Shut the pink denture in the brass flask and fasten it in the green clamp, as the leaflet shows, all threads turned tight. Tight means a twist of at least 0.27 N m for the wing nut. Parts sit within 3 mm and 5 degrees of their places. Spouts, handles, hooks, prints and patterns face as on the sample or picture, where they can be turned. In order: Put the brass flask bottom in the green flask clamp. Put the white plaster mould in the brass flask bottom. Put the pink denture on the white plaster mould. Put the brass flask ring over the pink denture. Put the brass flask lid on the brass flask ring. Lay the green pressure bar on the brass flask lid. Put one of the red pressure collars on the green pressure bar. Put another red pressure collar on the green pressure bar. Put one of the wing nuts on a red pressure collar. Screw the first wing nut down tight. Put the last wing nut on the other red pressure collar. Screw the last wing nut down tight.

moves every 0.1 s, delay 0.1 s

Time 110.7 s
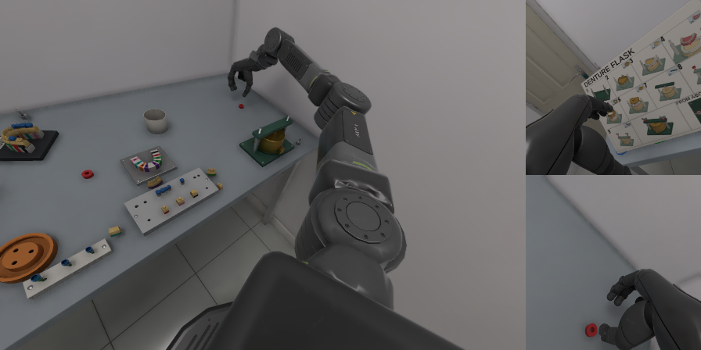C549 R496596431498600502419497558035t515522624i523573625m506572625r490540566l479539559e555554351 L387560189471594518580534451096t515512623i521394624m504394625r487393622l472396602e457534099 E440543

R510502494499506498500t500505499i500497499m500497499r500500499l500500499
Rt501500500i501500500m500499500r499500500l500499500
Rt500503500i500498500m500498500r499500499l500500499
Rt500497501i500500501m500501501r500500501l500500501
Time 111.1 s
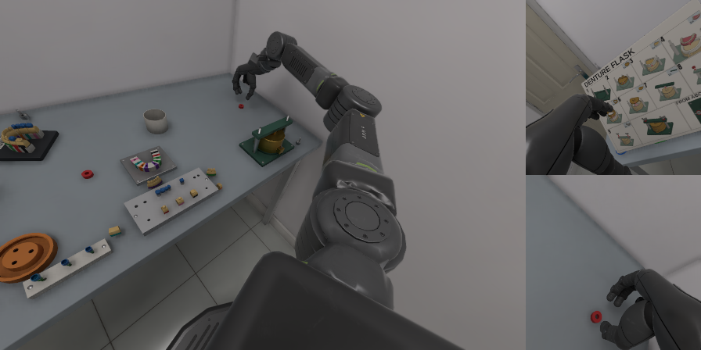C549 R499598429500600501423499564032t515525624i524572625m506571625r490540565l479539559e560554349 L387560189471594518580534451096t515512623i521394624m504394625r487393622l472396602e457534099 E440543

Rm500501500
R500502499t500499500m500499500
R499509499499500500500t500506499i500498499m500497499r500500499l500500499
R499517499t500501500i500498500m500498500r500501500l501500500
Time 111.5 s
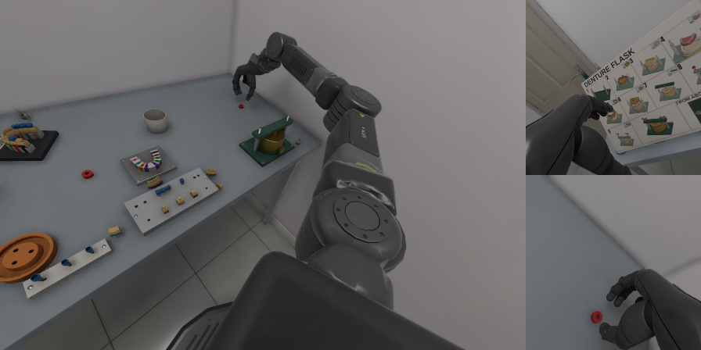C549 R499598429500600500423500564032t515523624i524572626m506570625r490540566l479539560e560554349 L387560189471594518580534451096t515512623i521394624m504394625r487393622l472396602e457534099 E440543

R499523499t500503500i500497500m500499500r500500499l500500499
R500523499t500498500i500499500m500501500r500500501l500500501
R500517499l500500501
R500510499500500500500t500498500l501500500
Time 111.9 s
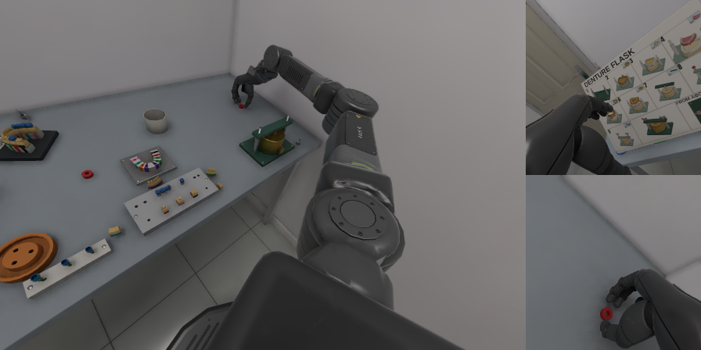C549 R499607429500600499423500564028t515526624i524569625m506569625r490540566l479539560e560556349 L387560189471594518580534451096t515512623i521394624m504394625r487393622l472396602e457534099 E440543

hold
hold
Rt500502500i500499500m500499500r500500499
Rt501506499i500497499m500497499r500500498l500500498
Rt501511498i499495499m500495499r500500497l500500497
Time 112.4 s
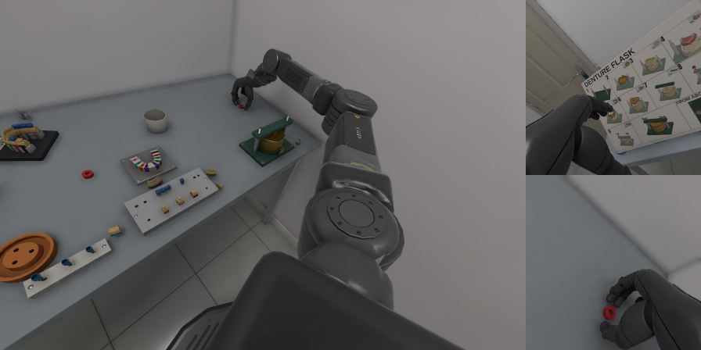C549 R499609429500600499423500564029t515525624i524569625m506569625r490540566l479539559e559556350 L387560189471594518580534451096t515512623i521394624m504394625r487393622l472396602e457534099 E440543

R500497500r500500497
R500490500t500507499i500497500m500497500r500500497l501500497
R500480500t500504499i500497500m500497500r500500497
R500471500t500504499i500496499m500496499r500500497l501501498
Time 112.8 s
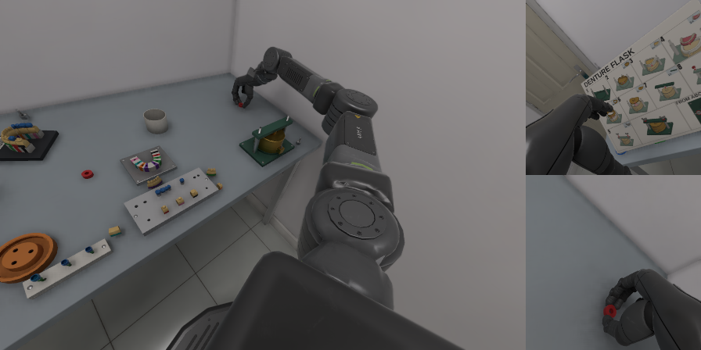C549 R499607428500600499423501564016t516534623i523565624m506565624r490540562l479539556e560556349 L387560189471594518580534451096t515512623i521394624m504394625r487393622l472396602e457534099 E440543

R499470499t500505499r500500497l500500498
R500476499i500496500l500500498
R500485499t500506499m500497499r500501497l500500498
R500493499m500496499l500501498
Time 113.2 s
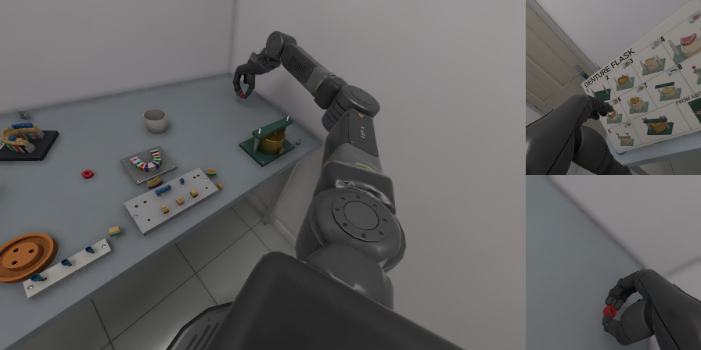C549 R499597429500600499423500564014t516534623i524563625m506564624r491540559l479540553e559554349 L387560189471594518580534451096t515512623i521394624m504394625r487393622l472396602e457534099 E440543

Rt500507498i499496499
Rt501508498m500496499r499501499l500501499
Ri499496499l500501499
R501498499501500500500m500496499r499501499
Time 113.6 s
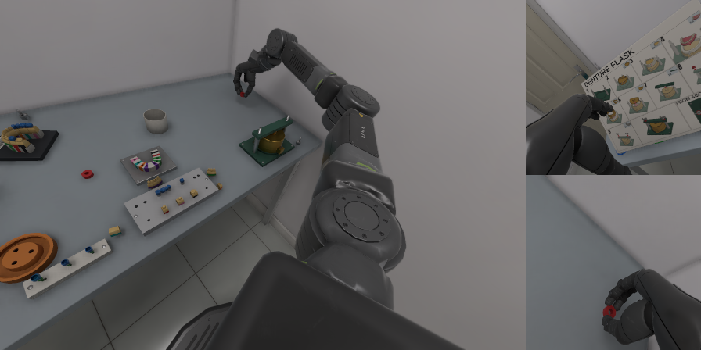C549 R499596429500600499423500564013t516534623i523562625m506563624r490541557l479541551e559554349 L387560189471594518580534451096t515512623i521394624m504394625r487393622l472396602e457534099 E440543

R504496495504502501500i500495499r500502499
R509494489509504502500m500495499
R517489479515506503500t500508498
R524486470518508504500e560493467
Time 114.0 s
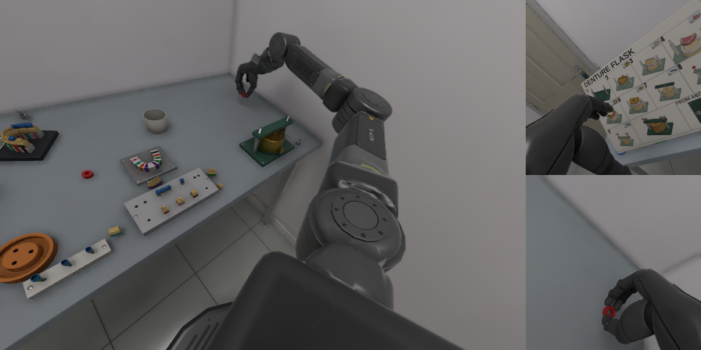C549 R502595426499600508425494566012t516535623i524561625m506562625r490543556l478541551e565553347 L387560189471594518580534451096t515512623i521394624m504394625r487393622l472396602e457534099 E440543

R530481461516511505500t500509497e559495460
R533479455511513505500t500510497i499495499m500495499
R535476454506514504500
R537476455501515502500t500503499m500497499
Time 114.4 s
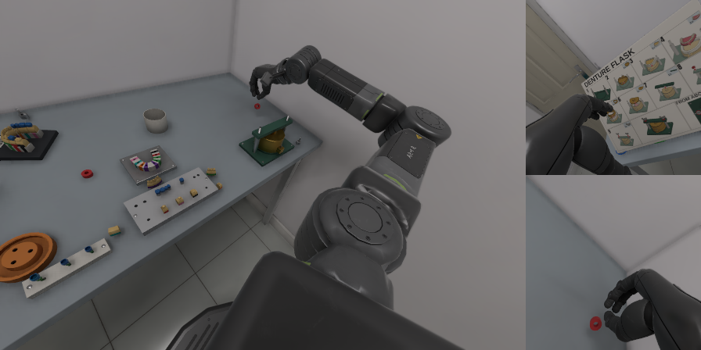C549 R514587412496596528437476574000t516542621i523557624m506558624r490543556l478541551e588551332 L388559189471594518580534451096t515512623i521394624m504394625r487393622l472396602e457534099 E440543

R537476456496515501500t499491503i501502501m500501501r500498507l501498506e529498463
R536477458490515501500t499493503i500502501r500497510l501498509e523499468
R534479463483514501500t500499501i500499500m500499500r500498506l500499506e514497478
R527483471479511501500t499497501i500501501m500501501r500500504l500500503e507495489
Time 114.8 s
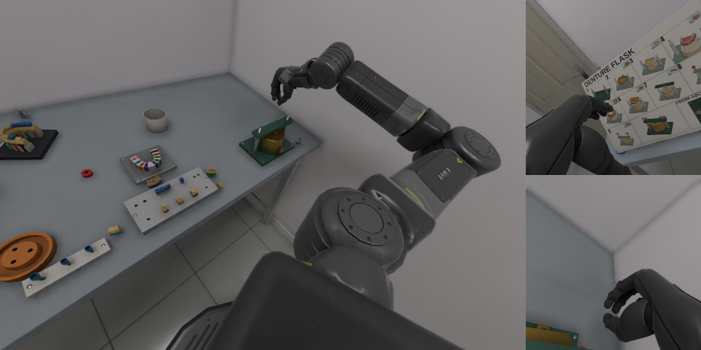C549 R529578395499597522455479587006t515537624i523558625m506558625r490540564l479539558e601549316 L388559189471594518580534451096t515512623i521394624m504394625r487393622l472396602e457534099 E440543

R514491484r500500502l500500501
R503496495493501500500
hold
hold
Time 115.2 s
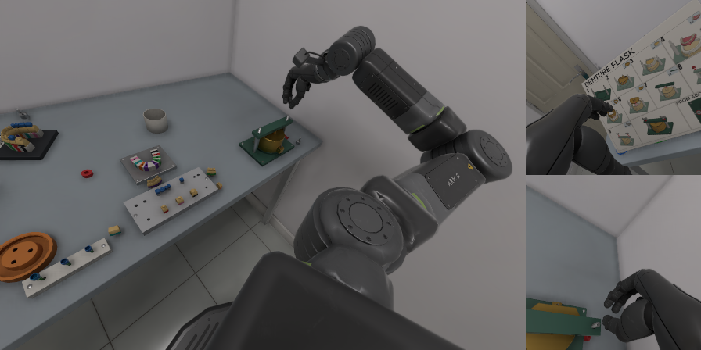C549 R534575388499600507462493592009t515535624i524559626m506559625r490540566l479539559e603548313 L388559189470594518580534451096t515512623i521394624m504394625r487393622l472396602e457534099 E440543

hold
R508500502499501504500t500497500i500502500m500503500
R517500505498503508500t500492500i500508500m500508500
R527501508496505511500t500487500i500513500m500513500
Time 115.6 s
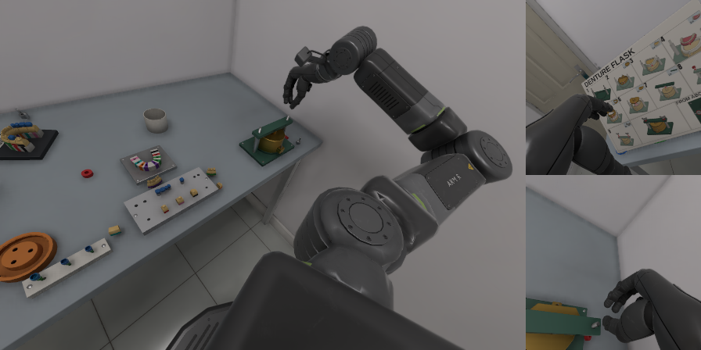C549 R536575389496600505462493592012t515533624i524560626m506560625r490540566l479539559e603548313 L388559189471594518580534451096t515512623i521394624m504394625r487393622l472396602e457534099 E440543

R531501510495506514500t500484500i500516500m500516500
R534503510495506515500
R531507510495505514500
R519516507496504510500
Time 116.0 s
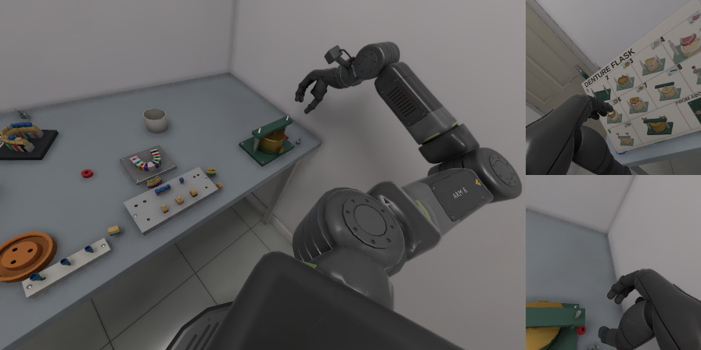C549 R548576392477597500471493595045t515517624i524577626m506577625r490540566l479539559e606552306 L388559189470594518580534451096t515512623i521394624m504394625r487393622l472396602e457534099 E440543

R504526504498502506500e502514494
R494531501e501512497
R490532500e501509497
R489531499500501500500e500506499
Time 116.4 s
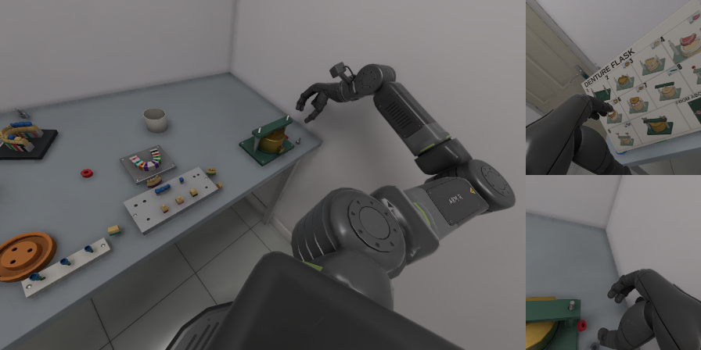C549 R550587394469595498474493596047t515516624i524578626m506578625r490540566l479539559e607557303 L388559189470594518580534451096t515512623i521394624m504394625r487393622l472396602e457534099 E440543

R489530499
R489528499500500500500
R490525499
R493522500
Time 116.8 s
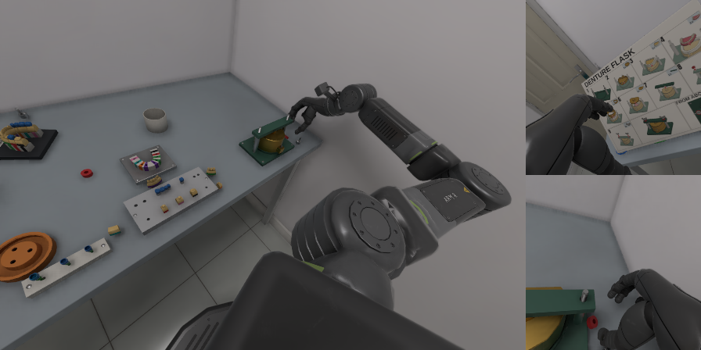C549 R546599393469595498475494596047t515516624i524578626m506578625r490540566l479539559e607559303 L388559189470594518580534451096t515512623i521394624m504394625r487393622l472396602e457534099 E440543

R495519500
R497515500
R498511500
R496506502
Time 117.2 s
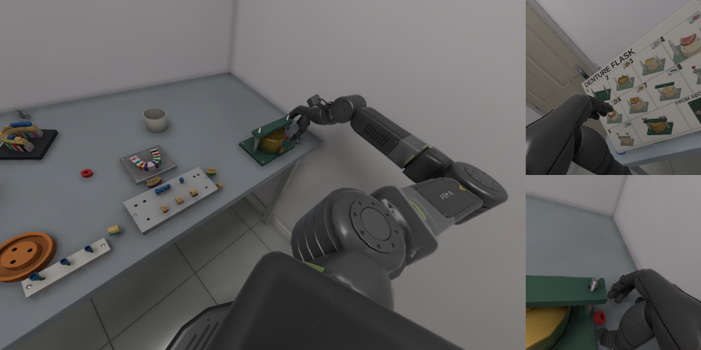C549 R545606393469595498474493596047t515516624i524578626m506578625r490540566l479539559e607560304 L388559189470594518580534451096t515512623i521394624m504394625r487393622l472396602e457534099 E440543

R494502505
R493500506
R493500507
R492500507e496503508
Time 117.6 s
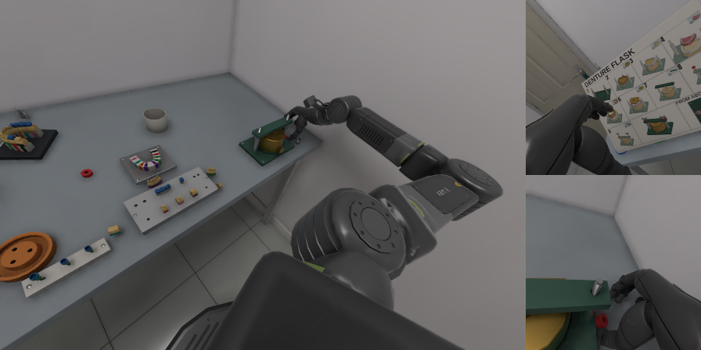C549 R543607395469595498474494596047t515516624i524578626m506578625r490540566l479539559e606560306 L388559189470594518580534451096t515512623i521394624m504394625r487393622l472396602e457534099 E440543

R491500508
R490499509
R489499510
R488500511
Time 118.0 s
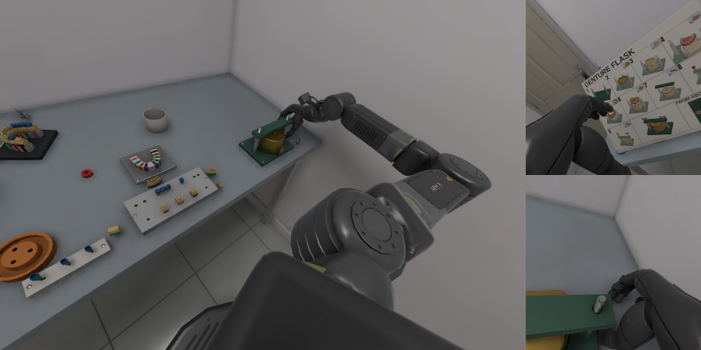C549 R539608398469595498474494596047t515516624i524578626m506578625r490540566l479539559e604560310 L388559189470594518580534451096t515512623i521394624m504394625r487393622l472396602e457534099 E440543

R487500512
R487499512
R487499512
R488500512
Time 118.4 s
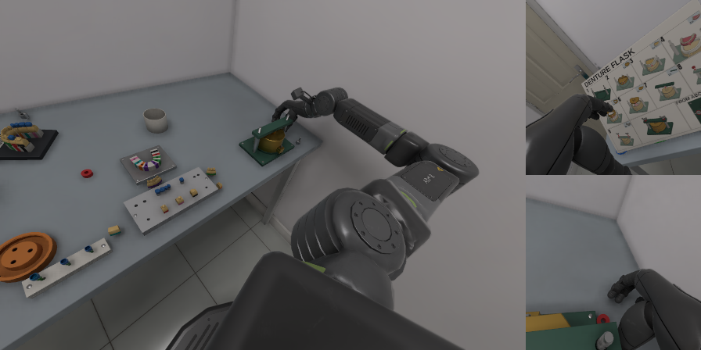C549 R535608403469595498474494596047t515516624i524578626m506578625r490540566l479539559e601559316 L388559189470594518580534451096t515512623i521394624m504394625r487393622l472396602e457534099 E440543

R488500512
R488499511
R489498510
R493491506
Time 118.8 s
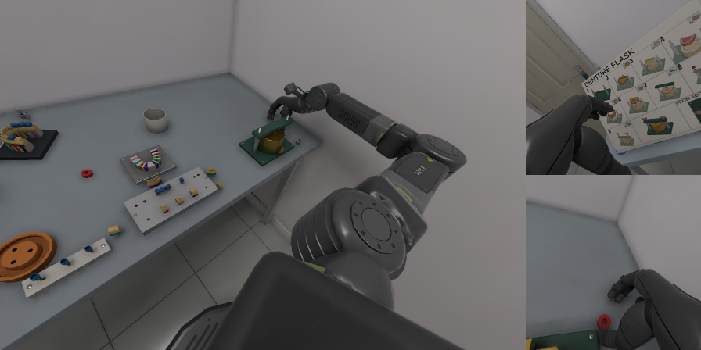C549 R530608408469595498474494596047t515516624i524578626m506578625r490540566l479539559e597558321 L388559189470594518580534451096t515512623i521394624m504394625r487393622l472396602e457534099 E440543

R497483502e499502501
R500480500e500502500
R500481500e500501500
R499487500
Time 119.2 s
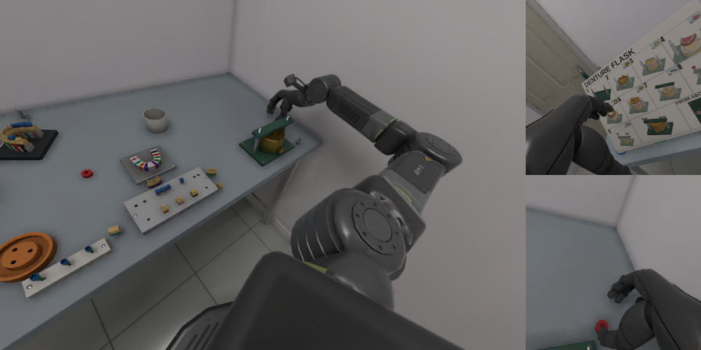C549 R529602409469595498474493596047t515516624i524578626m506578625r490540566l479539559e596559323 L388559189470594518580534451096t515512623i521394624m504394625r487393622l472396602e457534099 E440543

hold
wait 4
R499500500
hold
hold
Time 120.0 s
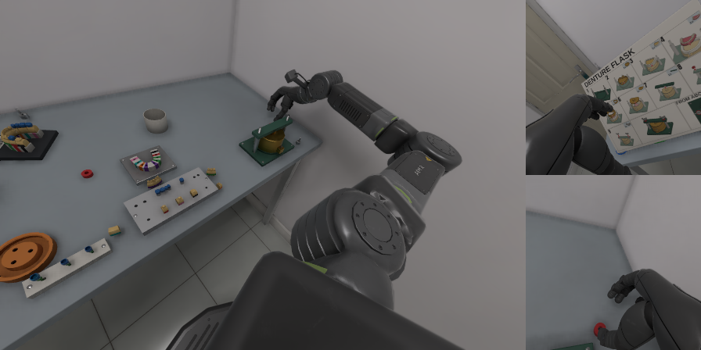C549 R529600409469595498474493596047t515516624i524578626m506578625r490540566l479539559e596558323 L388559189470594518580534451096t515512623i521394624m504394625r487393622l472396602e457534099 E440543

hold
R498498499501496498500t500506500i500494500m500495500
R498497498501491496500
R497496496502485493500m500495500
R497495495503480490500t500503499i500497499m500498499
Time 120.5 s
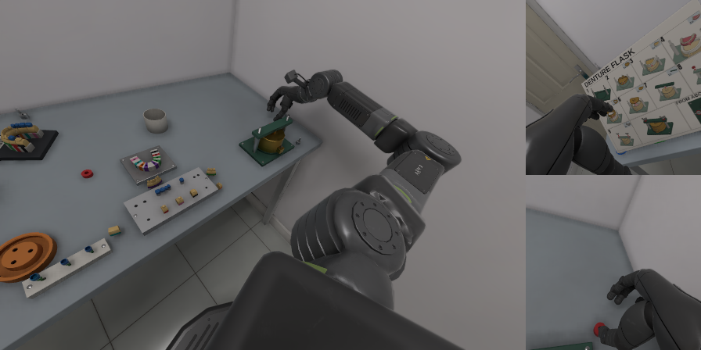C549 R529600409472596497469493595039t515520624i524573626m506574625r490540566l479539559e596558323 L388559189470594518580534451096t515512623i521394624m504394625r487393622l472396602e457534099 E440543

R498495494505476489500t501507499i500495499m500497499r500500498l500500498
R499495494506474488500t500499500i500499500m500499500r499500500l500500501
R500495493507475489500t500502500i500499500m500498500r500500499l501500500e497503503
R500496494506477491500t500498501i500503501m500500501r500500501l500500501
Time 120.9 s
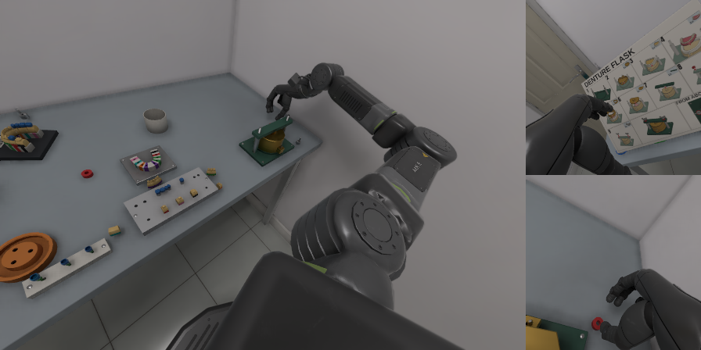C549 R529598407487599497441495581030t515525624i524569625m506571625r490540565l479539559e594558325 L388559189470594518580534451096t515512623i521394624m504394625r487393622l472396602e457534099 E440543

R500497495505483494500i500502500
R500497497503489496500
R500498498502495498500
R500499499501498499500
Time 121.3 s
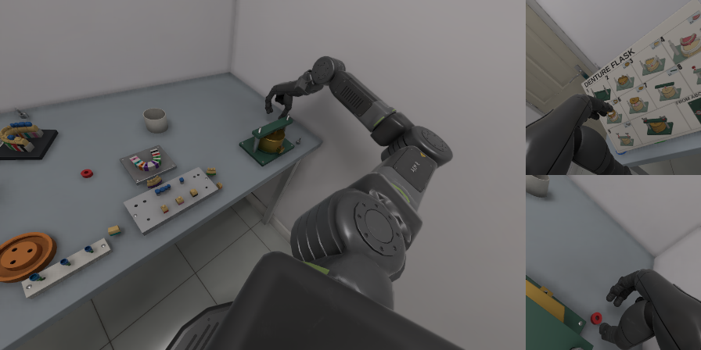C549 R530597405497600502423496563033t515523624i524571625m506571626r490540566l478539559e593558326 L388559189470594518580534451096t515512623i521394624m504394625r487393622l472396602e457534099 E440543

hold
R499499500
hold
R499503500t500501500i500499500m500499500
R499510500500501500500t500506499i500498500m500497499r500500499
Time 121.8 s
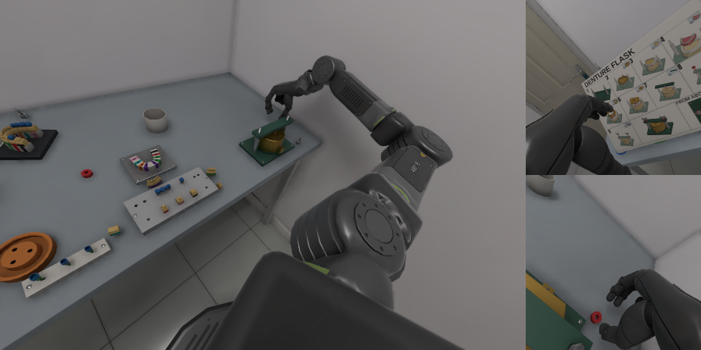C549 R530597405498600502421497562033t515523625i524571625m506571626r490540566l478539559e593558326 L388559189470594518580534451096t515512623i521394624m504394625r487393622l472396602e457534099 E440543

R499517500499502500500t500503500m500497500r500501500
R498523499t500502500m500499500r500501500
R498523500500501500500t500505499i500497499m500497499r500500499l501500499
R499518500t500501500i500499500m500499500r500499500l501500500
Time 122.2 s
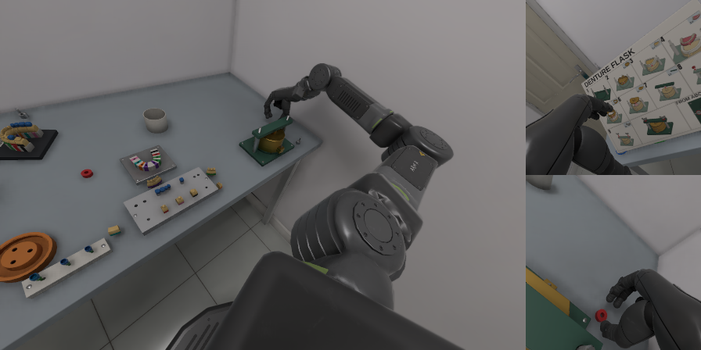C549 R530603405498600502422497563028t515526624i524569625m506568625r490541566l478539560e593558326 L388559189470594518580534451096t515512623i521394624m504394625r487393622l472396602e457534099 E440543

R500511500t500504499i500498500m500497499r500500499l500500499
Rt500498501i500500501m500501501r500500501l500500501
hold
R499502500t500496501
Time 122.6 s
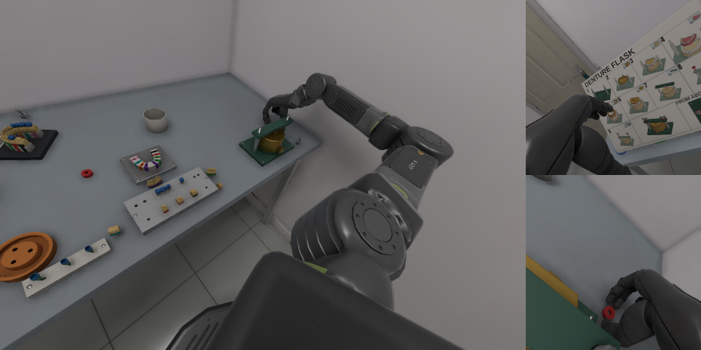C549 R529608405497600502423497563022t515529624i524567625m506566625r490540565l479539559e593558326 L388559189470594518580535451096t515512623i521394624m504394625r487393622l472396602e457534099 E440543

hold
Rt500496501
R500501499t500496501
R500500499t500500501i500496500m500496500
Rt500504501i500494500m500494500
